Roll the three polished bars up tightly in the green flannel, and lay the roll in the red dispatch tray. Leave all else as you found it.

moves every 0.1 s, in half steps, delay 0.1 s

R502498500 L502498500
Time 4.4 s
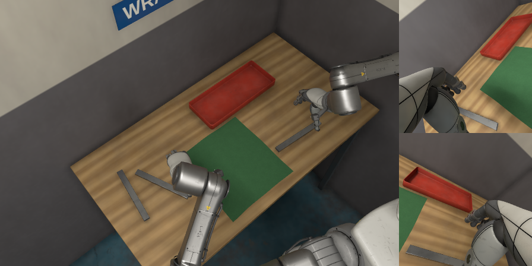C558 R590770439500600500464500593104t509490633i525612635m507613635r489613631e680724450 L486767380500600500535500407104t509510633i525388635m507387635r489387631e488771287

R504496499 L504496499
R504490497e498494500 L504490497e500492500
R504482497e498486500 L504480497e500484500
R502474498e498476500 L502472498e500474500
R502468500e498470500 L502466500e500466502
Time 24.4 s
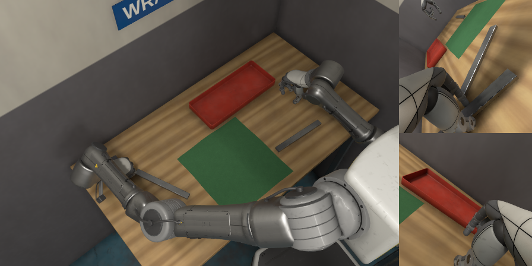C558 R581782468500600500437500578025t514522634i517579635m507547580r489544572e657774402 L428811400489598518415500447010t515468634i517430636m507453580r490457571e477734333

Lt500498499i500505499
Lt500494498i501510498m500500498r500500498
L504498499t500491497i502514496m500500496r500500497
L504488499t500490497r500500497
L506474499t501489497m500500497r500500497
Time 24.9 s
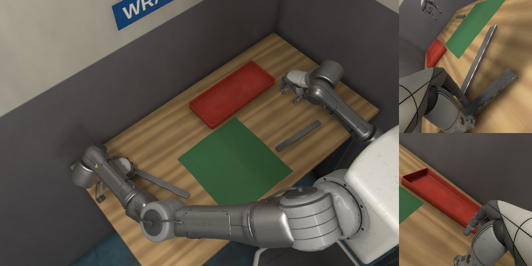C558 R581782468500600500437500578025t514522634i517579635m507547580r489544572e657774402 L428812400489598518415500447008t516467634i516432635m507453578r490456570e477734333

L512450500500496500500t500492498i501507498m500500497r500500497
L525438503500490500500t500495499i501504499m500500497r500500497
L546450505500480500500t500494499i501505499m500500497r500500497
L565472509500470500500t500493499i501506499m500500497r500499498
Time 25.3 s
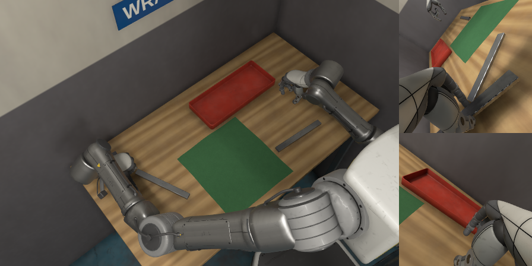C558 R581782468500600500437500578025t514522634i517579635m507547580r489544572e657774402 L431802400488598516418500443009t516468634i517432635m507453574r490456565e476736324

L576490513502464500500t500492498i500508498m500500497r499499498
L579498514502462500500t501491497i501509497m500500497r499499498
L580502514502462500500t500490497i501510497m500499497r500499498
L582502514502462500500t501489497i502511497r500499498
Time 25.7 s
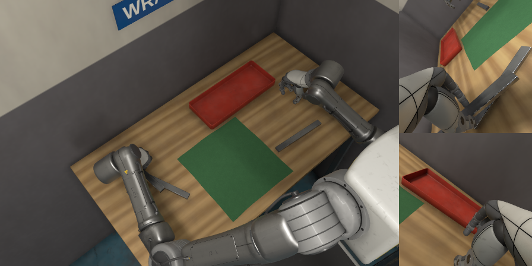C558 R581782468500600500437500578025t514522634i517579635m507547580r489544572e657774402 L446801403484598513435499424009t516467634i517433635m507452570r489455562e483745309

L582502514502462500500t501489497r500499498
L583502516502462500500t501489497r500499499
L581502516500462500500t500489497
L581502516500462500500t500489497
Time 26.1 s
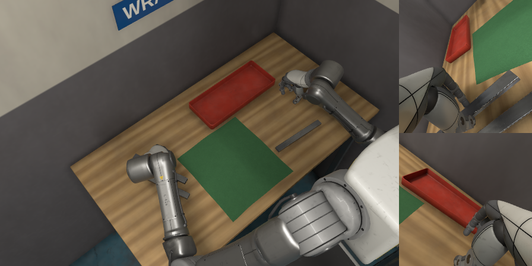C558 R581782468500600500437500578025t514522634i517579635m507547580r489544572e657774402 L461801406482598509455500411009t516467634i517433635m507452568r489454560e494755301

L581502516500462500500t500489497
L579502514500462500500t500489497
L578502513500462502500t500489497m500500499e595552523
L579502514500462502500t500489497
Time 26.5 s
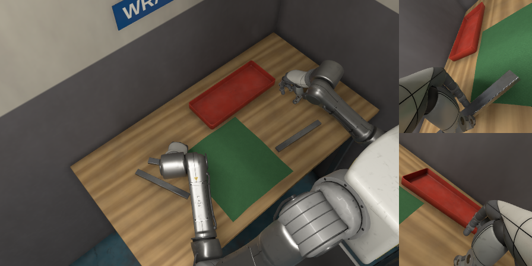C558 R581782468500600500437500578025t514522634i517579635m507547580r489544572e657774402 L478802409480598503485500401009t516467634i517433635m507452568r489454560e509765302

L580502514500460500500t500489497
L580502514500462500500t500489497
L580502514498462502500t500489497e593528534
L579502514498462502500t500489497e567518527
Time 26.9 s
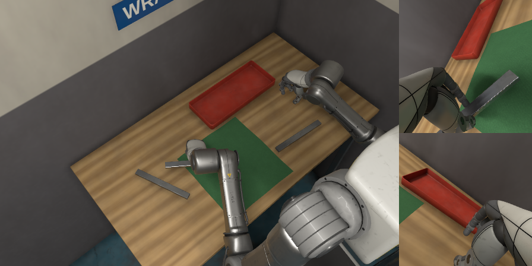C558 R581782468500600500437500578025t514522634i517579635m507547580r489544572e657774402 L495803412480598498513500401009t516467634i517433635m507452567r489454560e530775308

L579502514498462500500t500489497e543510522
L577504515500462500500t500489497e529504523
L579502514500462500500t500489497e524502526
L576502513500462500500t500489497e519502531
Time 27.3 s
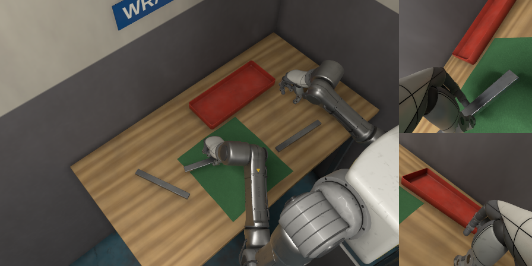C558 R581782469500600500437500578025t514522634i517579635m507547580r489544572e657774402 L511804415481598492540500408009t516467634i517433635m507452567r489454560e541777312

L570502512500466500500t500489497e515502534
L557502511498472500500t500489497e513500532
L542500506498480500500t500489497e508498527
L527498503500486500500t500489497e502498518
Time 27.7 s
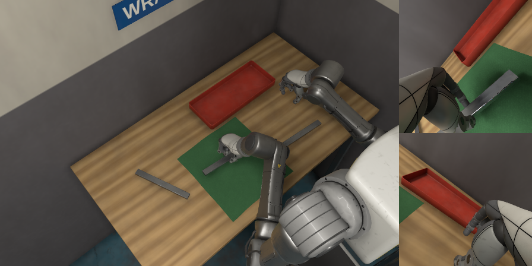C558 R581782469500600500437500578025t514522634i517579635m507547580r489544572e657774402 L524804418483598488560500420009t516467634i517433635m507452567r489454560e545778318

L512498500t500489497e498500511
L504498499t500489497
Lt500489497
Lt500489497
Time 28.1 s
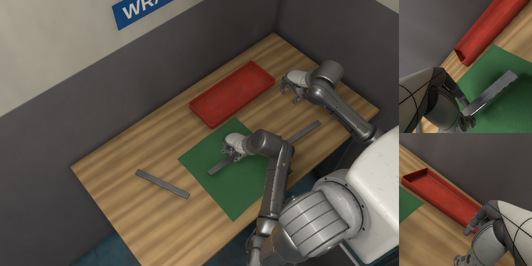C558 R581783469500600500437500578025t514522634i517579635m507547580r489544572e657774402 L527804418484598487563500422009t516467634i517433635m507452567r489454560e546777320

Lt501489497
Lt501489497
Lt501489497
L499496496t501489497
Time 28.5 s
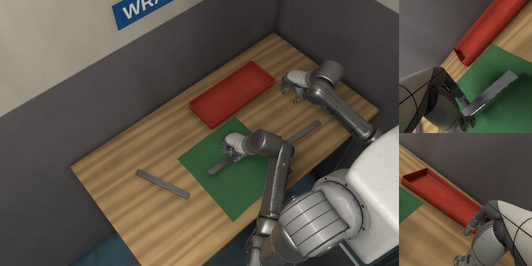C558 R581783469500600500437500578025t514522634i517579635m507547580r489544572e657774402 L527804418484598487563500422009t516467634i517433635m507452567r489454560e546777320

Lt501489497
Lt501489497
Lt501489497
Lt501489497
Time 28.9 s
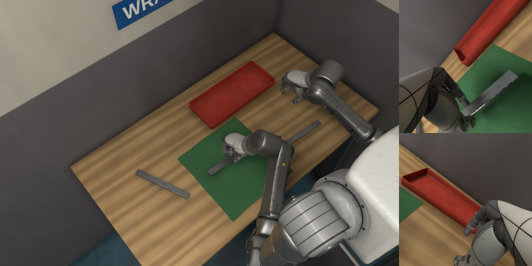C558 R581783469500600500437500578025t514522634i517579635m507547580r489544572e657774402 L526804418484598487563500422009t516467634i517433635m507452567r489454560e545777320

L502504500t501489497
L500512500t501489497e486498501
L500518500t501489497e475496499
L498520498t501489497e473496497
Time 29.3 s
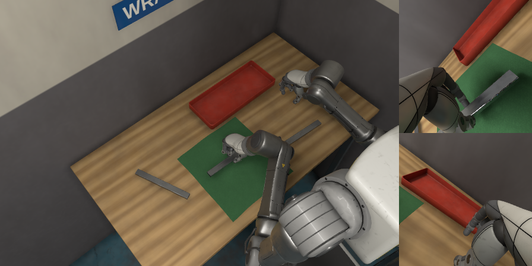C558 R581782469500600500437500578025t514522634i517579635m507547580r489544572e657774402 L526806418484598487563500422009t516467634i517433635m507452567r489454560e545777320

L500520500t501489497e475496499
L500516498t501489497e476496501
L502510498e476496503
L500506498e478496502
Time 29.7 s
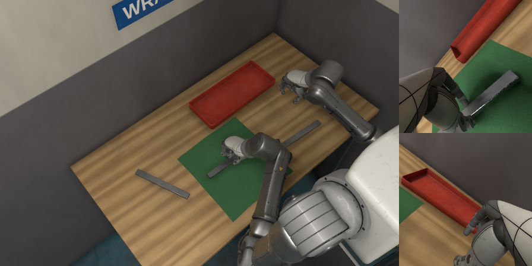C558 R581783469500600500437500578025t514522634i517579635m507547580r489544572e657774402 L526810418484598487563500422009t516467634i517433635m507452567r489454560e539777319

L500504498t500494499i500506499e482496504
Lt500499500i500501500e491498504
Lt500501500i500499500
hold
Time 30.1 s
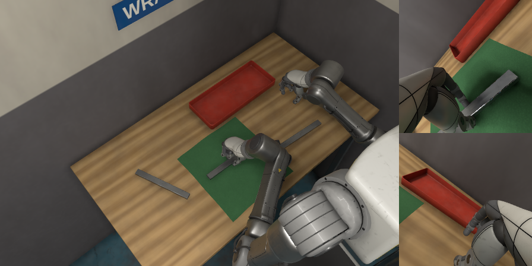C558 R581783469500600500437500578025t514522634i517579635m507547580r489544572e657774402 L526811418484598487563500422010t515468634i517432636m507452567r489454560e536776319

Lt500501500i500499500
Li500499500
Lt499504500i500496500
hold
Li500497500m500501502r500501502
Lm500501506r500502505
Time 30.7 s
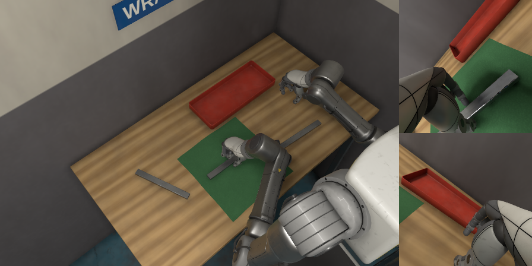C558 R581783469500600500437500578025t514522634i517579635m507547580r489544572e657774402 L526811418484598487563500422017t515472634i517427636m507452567r489454561e536776319

Lm500502508r500501506
Lm500501508r500501506
Lr500501505
Lm499499504r500501504
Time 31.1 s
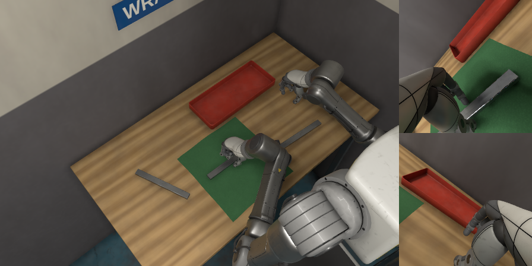C558 R581782469500600500437500578025t514522634i517579635m507547580r489544572e657774402 L526811418484598487563500422017t515473634i517426636m507454576r489456568e536776319

hold
Lm500499502
Li499500500
Lm500500501
hold
R504502491500502500500e513498501 L502488498t500502500i500497500
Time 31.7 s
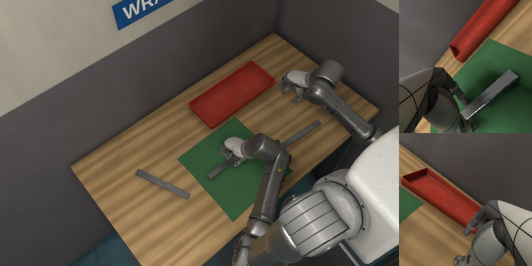C558 R581783469500600500437500578025t514522634i517579635m507547580r489544572e657774402 L526811418484598487563500422017t515473634i516426636m507453580r489456571e536776319

R510510478e533498499 L502470498t499505500i500494500e488496511
R522522457500504500500e547506478 L493446493e474492512
R531534434500506500500e548514443 L481424486502500500500e469492508
R536544419500508500500e546516415 L461424467502500498500e467492488
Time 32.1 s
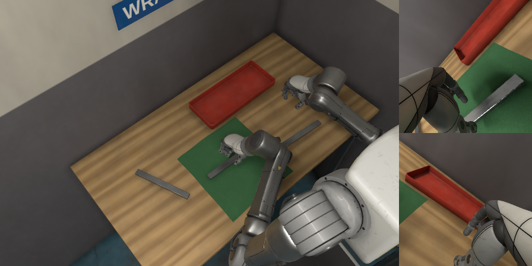C558 R583785464500600500438500579025t514522634i517579635m507547580r489544572e663774400 L526806418484598487563500422024t514477634i516421636m507453580r489456571e534775320

R540550414500508500500e545514403 L436444448503500495500e459490461
R534554426500508500500e543508412 L417466435503500493500e455488438
R524560446 L411476433505500493500e452484426
R512556469500502500500 L411480433505498495500e454478424
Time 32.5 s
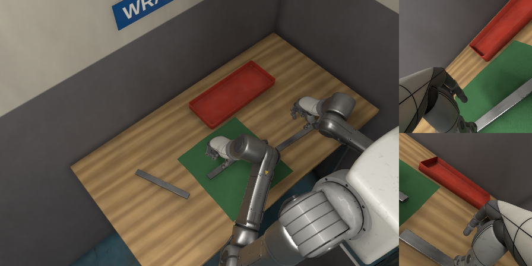C558 R592797447500600500443500582025t514522634i517579635m507547580r489544572e672777382 L512793407488599490563500422025t514478634i516420636m507453580r489456571e526773312

R508542488 L411482435505500495500
R504524497 L413482434505500495500
R502510500 L413480432505500495500
L413480432505500495500
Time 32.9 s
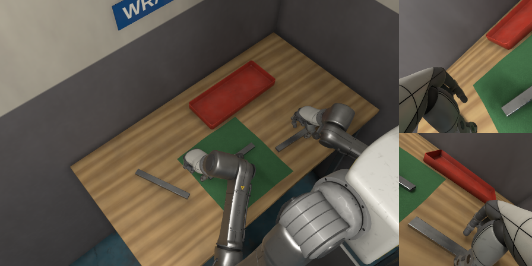C558 R593804444500600500444500583025t514522634i517579635m507547580r489544572e676777375 L495790395491599493563500422025t514478634i516420636m507453580r489456571e517768295

L413480432505500495500
L413480432505498495500
L413480432505498495500e465448430
L417482435503500495500e466448435
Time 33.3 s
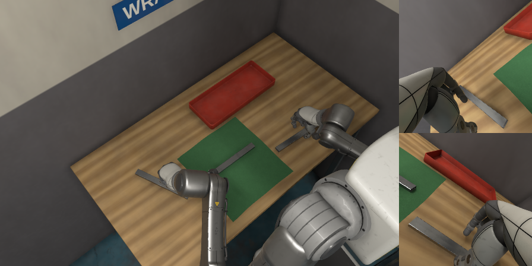C558 R592805444500600500444500583025t514522634i517579635m507547580r489544572e676777375 L475786379497600497563500422025t514478634i516420636m507453580r489456571e510760279

L425482442503500495500
L442484455504500497500
L463488471
L482494483502500500500
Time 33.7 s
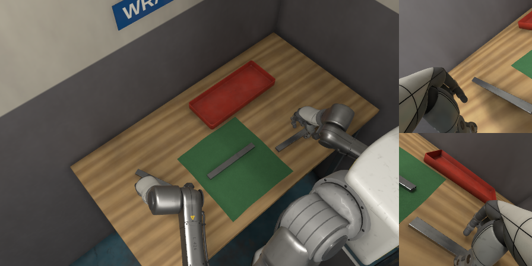C558 R592805444500600500444500583025t514522634i517579635m507547580r489544572e676777375 L460783368500600500563500422025t514478634i516420636m507453580r489456571e504750268

L494496493
hold
hold
hold
hold
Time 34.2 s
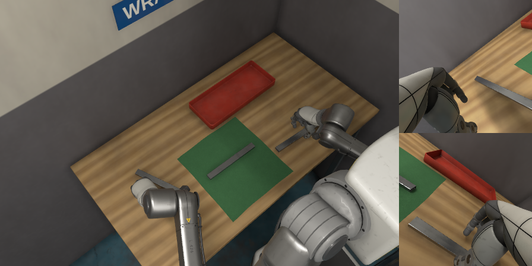C558 R592805444500600500444500583025t514522634i517579635m507547580r489544572e676777375 L459782367500600500563500422025t514478634i516420636m507453580r489456571e504749266

hold
L504498501
hold
L504498499
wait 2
R502510500
R502522500
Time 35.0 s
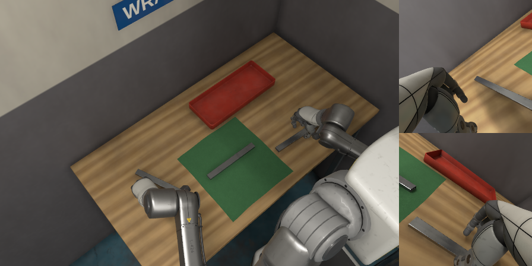C558 R592805444500600500444500583025t514522634i517579635m507547580r489544572e676777375 L459782367500600500563500422025t514478634i516420636m507453580r489456571e504749266

R502528500
R502528500t500502500i499499500
R504520499t501505500i500496500
R504512499
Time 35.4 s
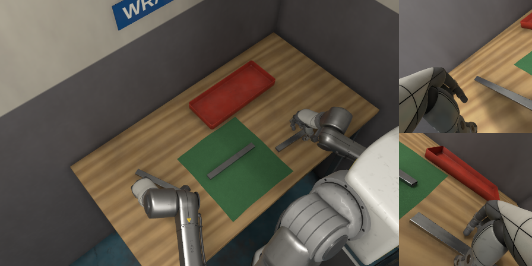C558 R592809444500600500444500583025t514522634i517579635m507547580r489544572e677777374 L459783367500600500563500422025t514478634i516420636m507453580r489456571e504749266

R502506500t501504500i500495500
Rt501503500i500496500
Rt501503500i500496500
Rt501503500i500495500
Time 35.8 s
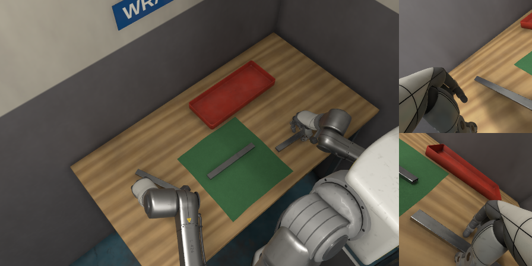C558 R592812445500600500444500583018t515527634i516575635m507547580r489544572e677777374 L459782367500600500563500422025t514478634i516420636m507453580r489456571e504749266

Rt501503500i500495500
Rt500503500i500495500
Rt500500501i500494500
Rt500498500i501494500
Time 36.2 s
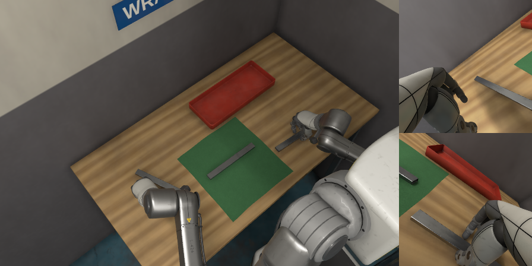C558 R592812445500600500444500583012t515531634i516571636m507547580r489544572e677777374 L459783367500600500563500422025t514478634i516420636m507453580r489456571e504749266

Ri501493500
Ri501492500
Ri501492499
R504498497t501505500i501494498r500500499
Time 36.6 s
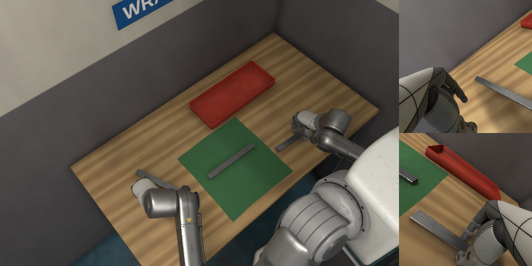C558 R592811445500600501444499583012t515529634i517567637m507547580r489544572e677777374 L459783367500600500563500422025t514478634i516420636m507453580r489456571e504749266

R504488497t501510498i501491496m500500497r500500497
R500470498t501514497i501489496
R489450498t501513496m500500496r500500497e493500528
R470446492t501514497m500500497r500500497e485500546
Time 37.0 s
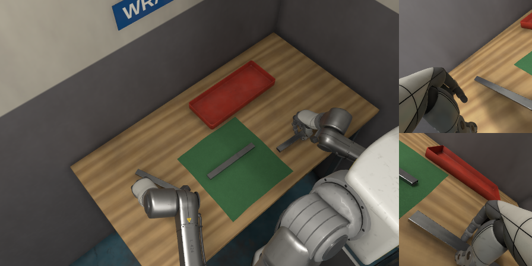C558 R592810444500600500444500583010t515529634i517564636m507547579r489544570e676777374 L459783367500600500563500422025t514478634i516420636m507453580r489456571e504749266

R442458485500498500500t501513497i502488496m500500497r500500497e472500561
R420476480t501512497m500500497r500500497e456500564
R408492478500496500500t501512497m500500497r500501497e449496570
R403502477500496500500t501512497m500500497r500501497e445492569
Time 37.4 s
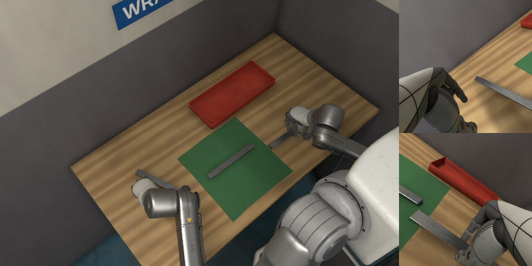C558 R581801442500600500443500582010t515530634i517564636m507548574r489544565e671777385 L459782367500600500563500422025t514478634i516420636m507453580r489456571e504749266

R401504475500496500500t501512497m500500497r500501497e438490566
R403504475498496502500t501512497m500500497r500501497e435484571
R401504475498496502500t501512497m500500497e433478581
R403504477t501513497m500501497r500501499e429470584
